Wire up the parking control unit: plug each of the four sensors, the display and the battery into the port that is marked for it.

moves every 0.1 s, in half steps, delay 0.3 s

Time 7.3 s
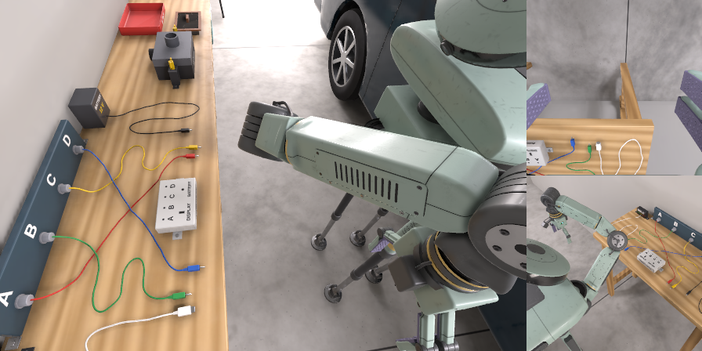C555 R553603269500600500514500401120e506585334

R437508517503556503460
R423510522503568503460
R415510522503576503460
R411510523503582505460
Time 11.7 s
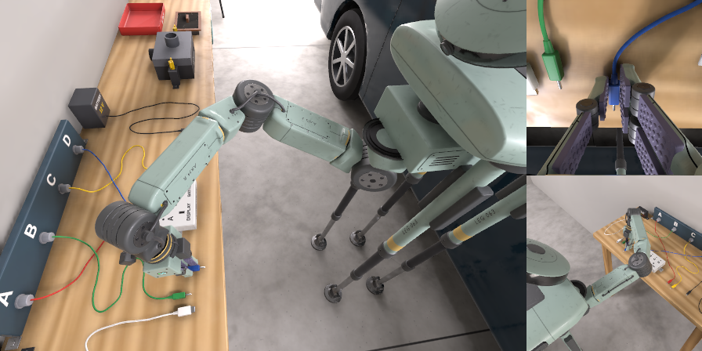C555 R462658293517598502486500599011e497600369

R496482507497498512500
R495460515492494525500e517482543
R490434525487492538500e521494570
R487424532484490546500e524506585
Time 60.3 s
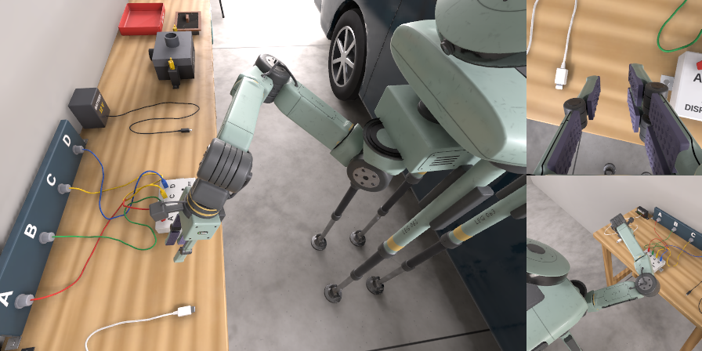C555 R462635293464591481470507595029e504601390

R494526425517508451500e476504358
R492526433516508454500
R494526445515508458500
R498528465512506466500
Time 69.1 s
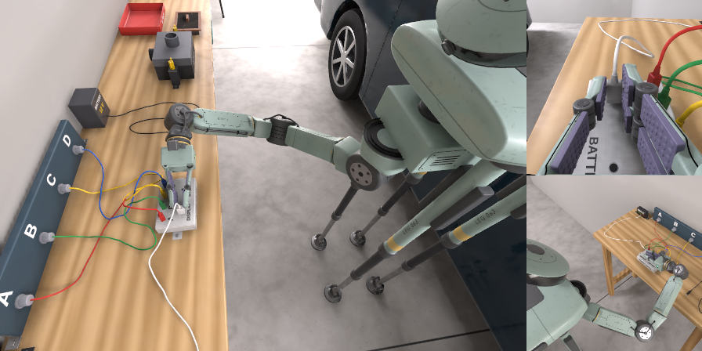C555 R453648332512527404401498487016e524666416

hold
hold
R498498498498500500510
R498498498498500500507
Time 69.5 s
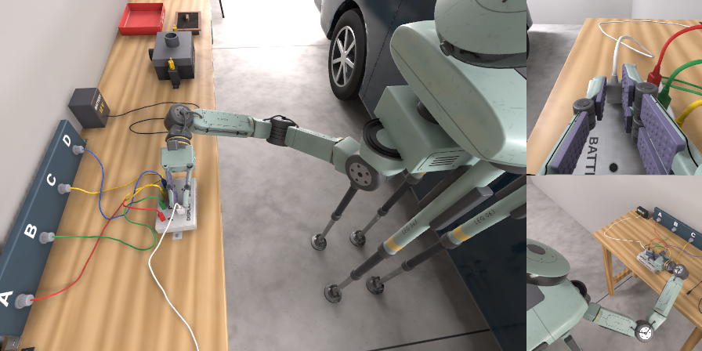C555 R453648332513527404401499486016e524666416

hold
hold
hold
hold
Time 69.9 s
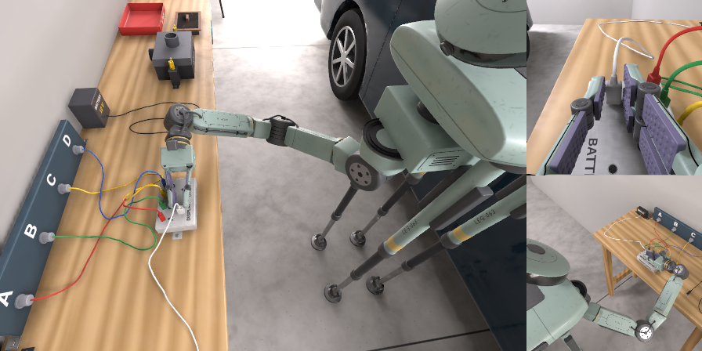C555 R452647332513526404401499486023e524666416

R497494524503504497500
R495486548508508493500
R496476573520518486500
R497472585529528478500
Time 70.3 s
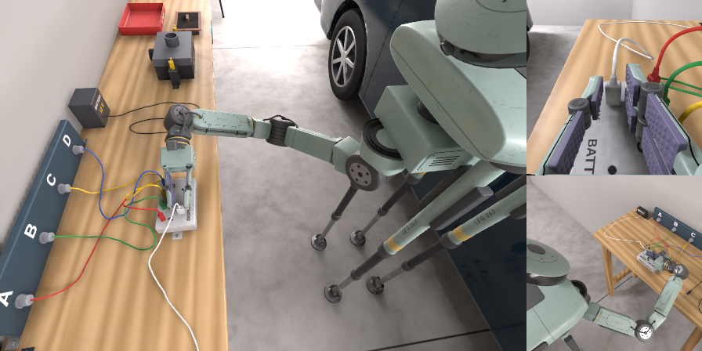C555 R452647333512527404401500487023e524666417

R501468588537534473500
R504470585537536471500
R505472581537536471500
R505472581539538472500
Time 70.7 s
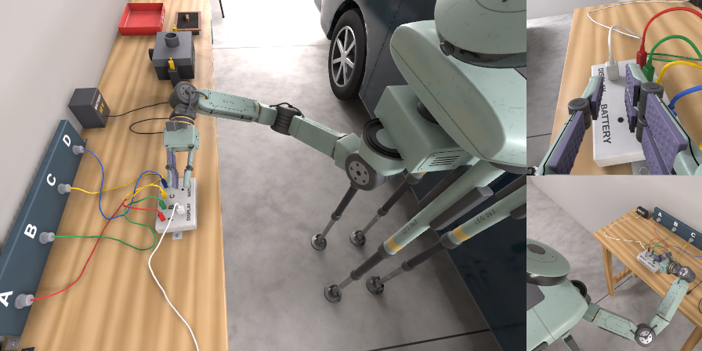C555 R452642350501543410401515506023e530654426

R505472581539536472500
R502474582539538470500
R494486581539536470500
R487496577537536471500
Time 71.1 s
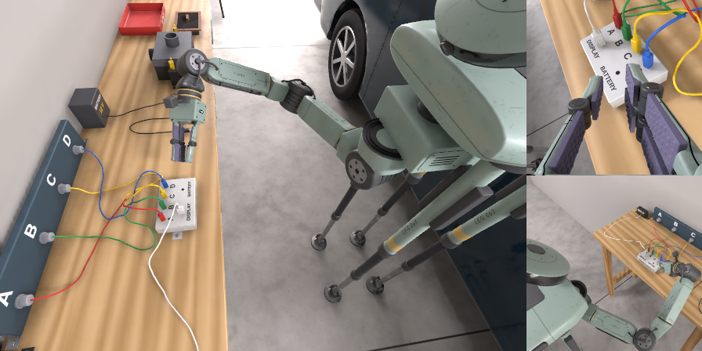C555 R453636366490566426411528537023e537635434

R477510575539536472500
R471518574539536472500
R466524572539538472500
R466526572539538472500
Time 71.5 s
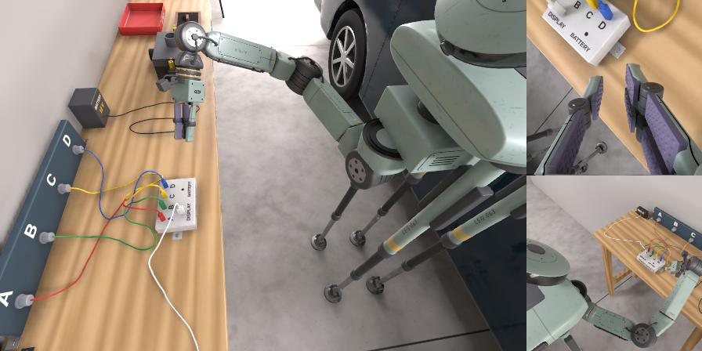C555 R450634383490585449432531566023e538617432

R466526572539536472500
R466526570539536472500
R469528565539534472500
R473528559537532473500
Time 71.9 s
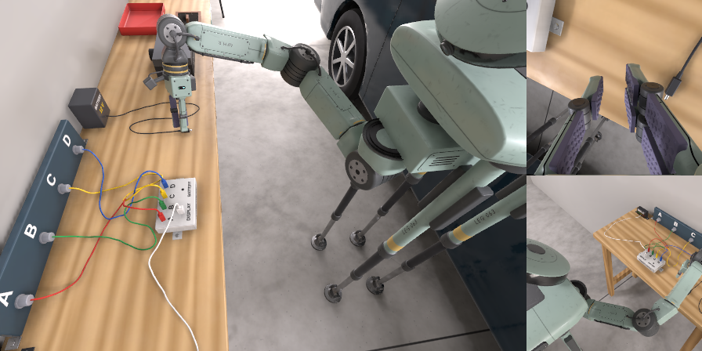C555 R444639398499597476458522588023e530606424

R483530539529526480500
R492530519521520486500
R497520503512510492500
hold
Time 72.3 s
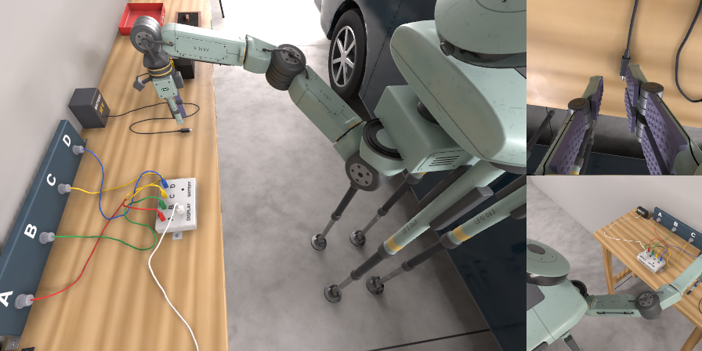C555 R439644410514599498482505598023e518603413

hold
hold
R496526499
R494550499
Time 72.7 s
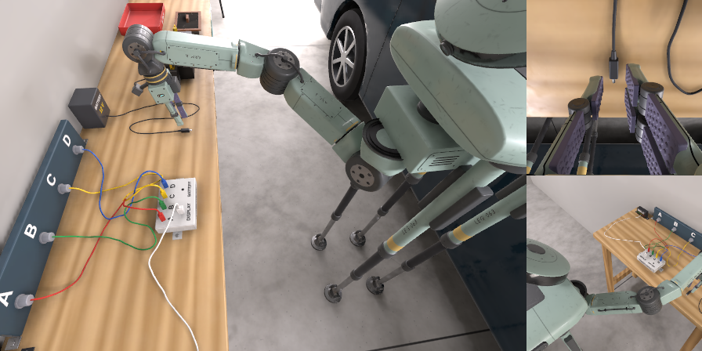C555 R438647410517598502487500599023e516604411

R492558498
R493546496
R497524497
hold
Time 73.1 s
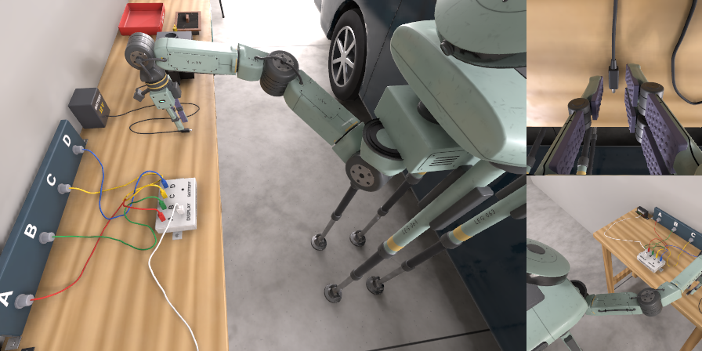C555 R437654410518598502487500599023e516607412

R500500500
R500500500502500500477
hold
hold
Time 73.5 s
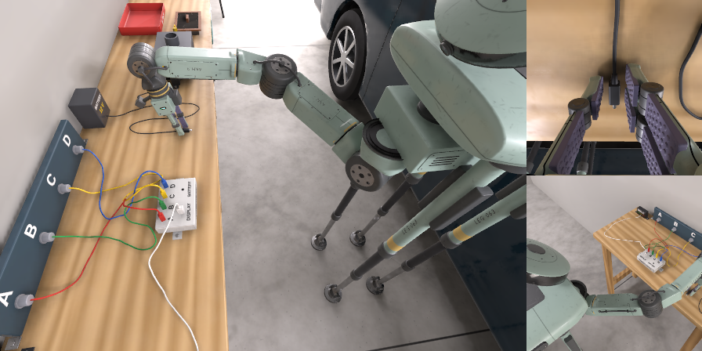C555 R437658410517598502487500599023e516609413

hold
hold
hold
hold
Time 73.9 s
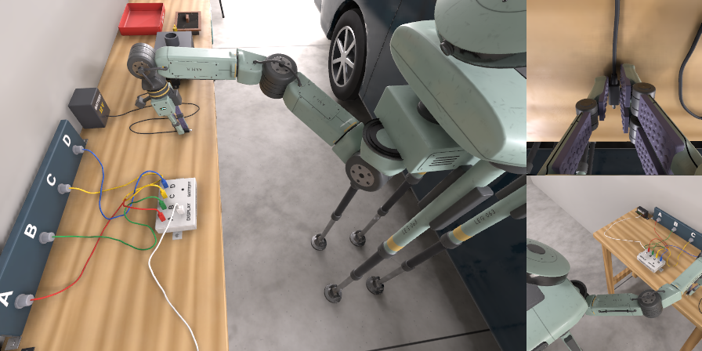C555 R437658410517598503487499599012e516608413

hold
hold
hold
R501488494494496509500
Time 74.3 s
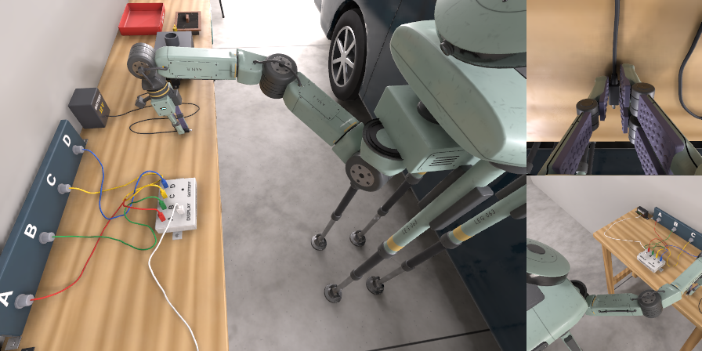C555 R437658410517598503487499599011e516608413

R501472486489492520500
R505454479483488531500
R506444471479484538500
R509444461476484542500
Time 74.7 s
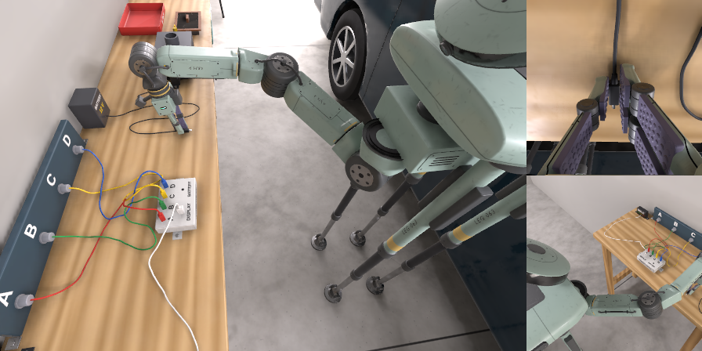C555 R437655408511599500484502599011e520607416

R511450451474482545500
R515466442474482545500
R517478432473482547500
R519486424473482547500
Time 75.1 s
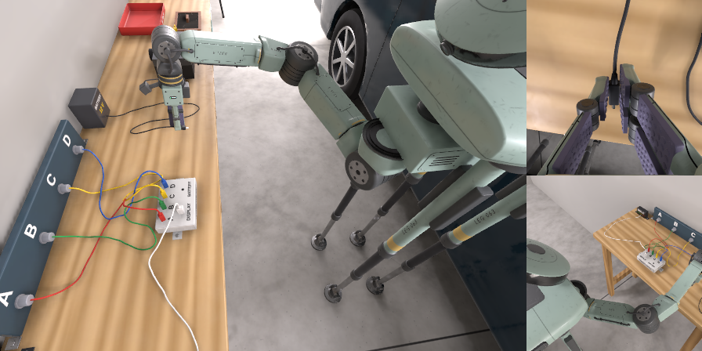C555 R439645401483597485471510595011e535606428

R522490421473480547500e572572545
R521492423474480545500e564582537
R522492421473480547500e555594529
R522490421473480547500
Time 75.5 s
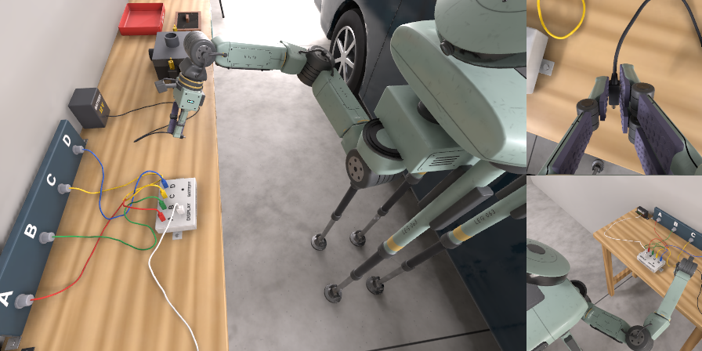C555 R442641386456583466456513589011e550617438

R524492421473480547500
R524494421474480545500
R525496415474482545500
R525504413476482544500
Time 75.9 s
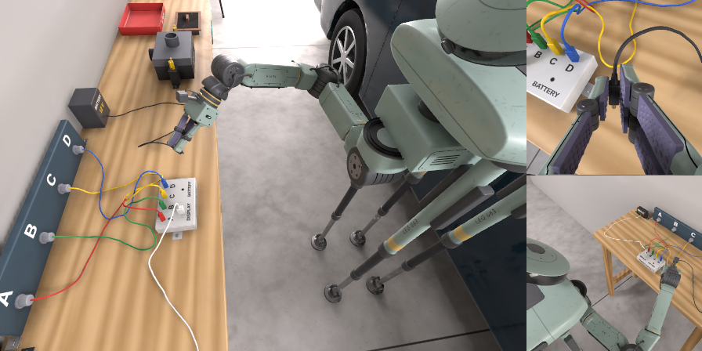C555 R447639370439557446440511579011e560636442

R526512418479484538500
R520524437483488531500
R512526464489492520500
R503518488494496509500
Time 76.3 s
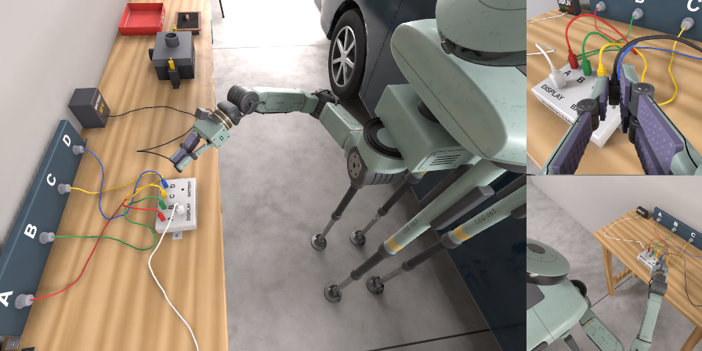C555 R452640353433527431429503570011e564660438

R501508496
hold
hold
hold
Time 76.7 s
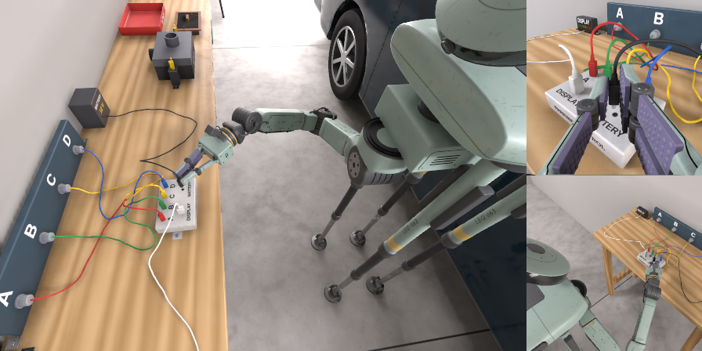C555 R454643349434517427426500567011e565671434

hold
hold
hold
hold
R500506502502500502500
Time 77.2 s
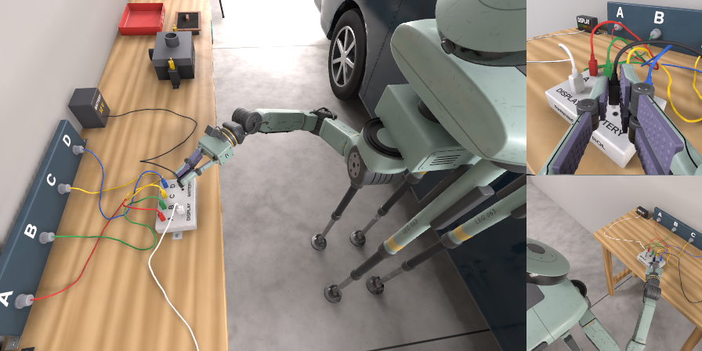C555 R454643349434517427426500567011e565671434

R498510502
R498514502
R500514500
R500514500
R500514500502500500500
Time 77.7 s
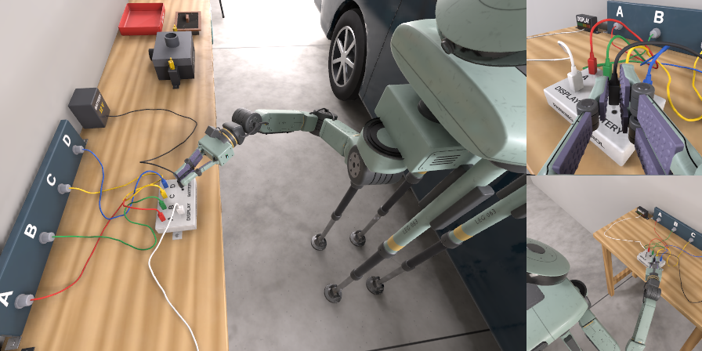C555 R453645349434517427426499567011e566672434

hold
hold
hold
R500512500503500497500
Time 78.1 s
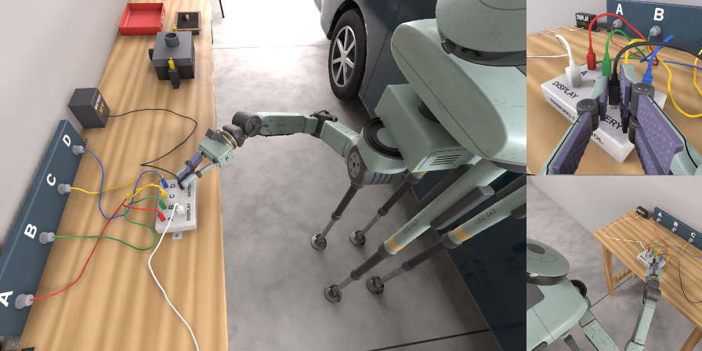C555 R453647349433516427426498567011e567674433

R498516498505500495500
R498520498506500493500
R498524498506498493500
R498528498506498493500
R498528498506498491500
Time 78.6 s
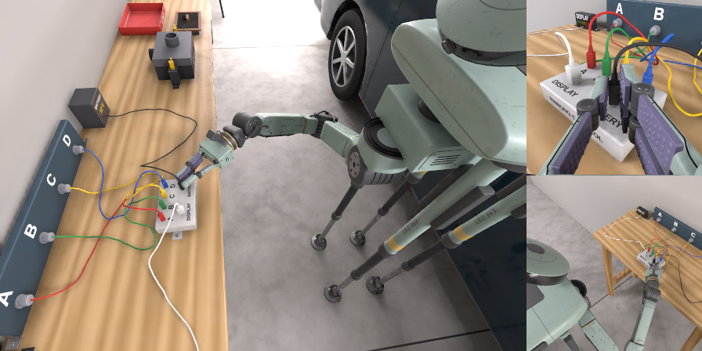C555 R453647349433517428426498568011e567673434

hold
R498524498506500493500
R498516498503500495500
R500510500501500496500
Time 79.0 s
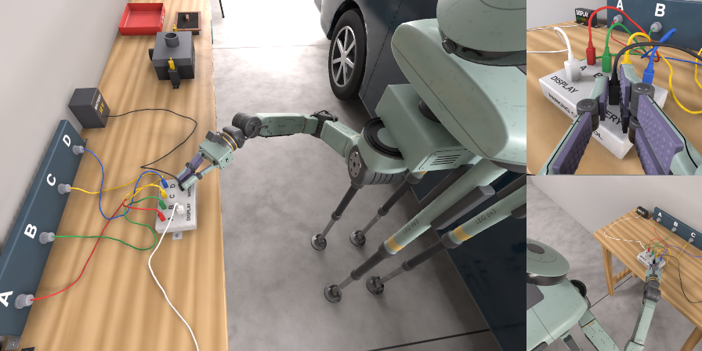C555 R453648349434518428426498567011e567673434

R500504500498498498500
R500498500498498500500
hold
hold
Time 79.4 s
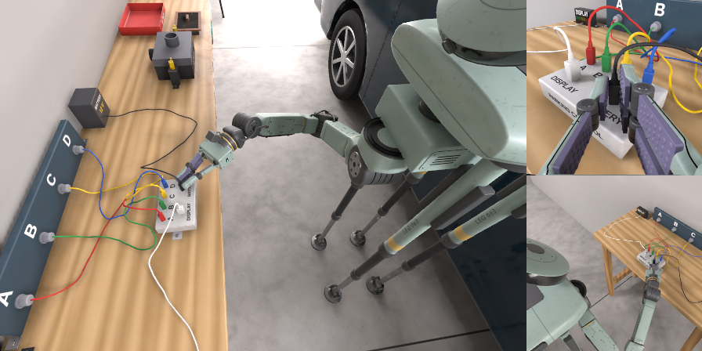C555 R453648349433518428426498568011e567673433

hold
hold
R500496500500500500510
R500496500500500500507
hold
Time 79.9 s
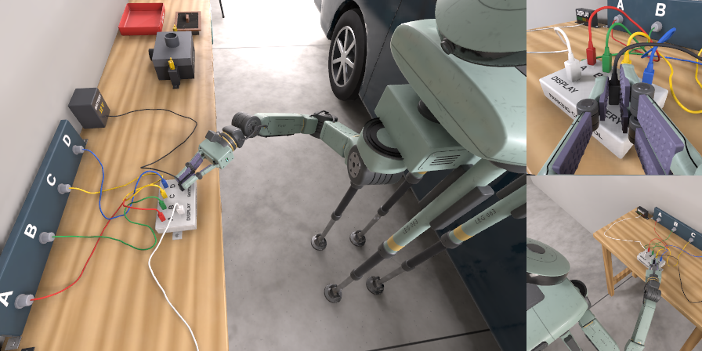C555 R453648349434518427426499567011e567673433

R500502500
R510498510
R528488529
R543470548
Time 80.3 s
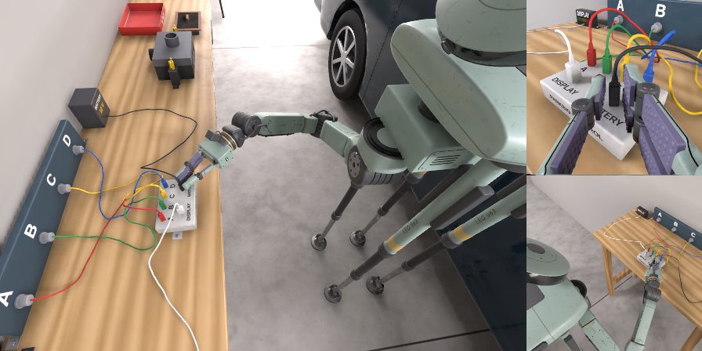C555 R453648349434518427426499567018e566673433

R553452559
R552438561500500500540
R549432558500500500540
R542436550500500500540
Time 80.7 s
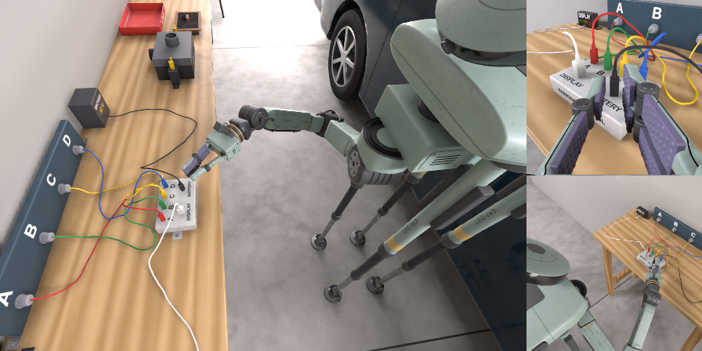C555 R461642357434518427426499567018e575673435

R533448538500498500539
R520466523
R508486510
hold
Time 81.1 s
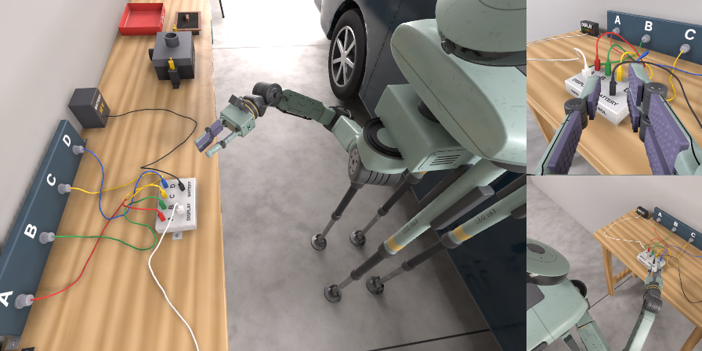C555 R470630368433518428426498567036e582668437

hold
hold
hold
hold
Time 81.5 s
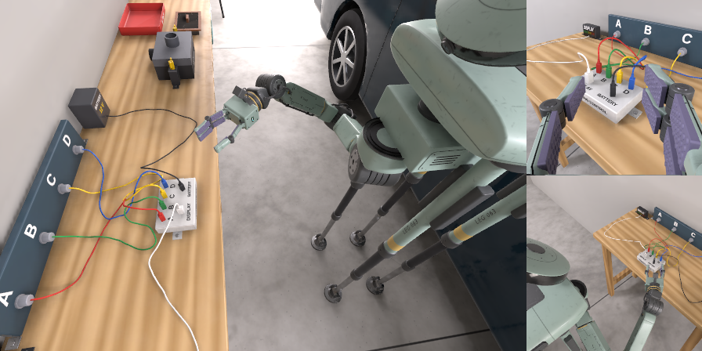C555 R471628369434518427426499567060e583668437

hold
hold
hold
hold
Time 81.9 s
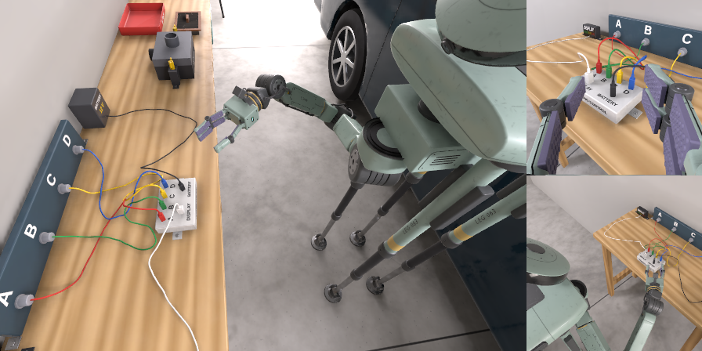C555 R471628369434518427426499567060e582668437

hold
hold
hold
hold
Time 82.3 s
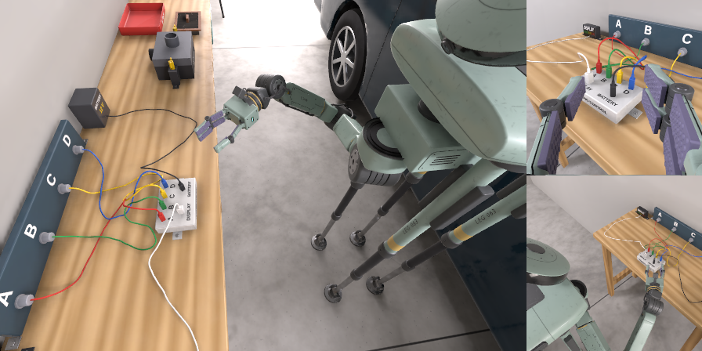C555 R471628369434518427426499567060e582668437

done
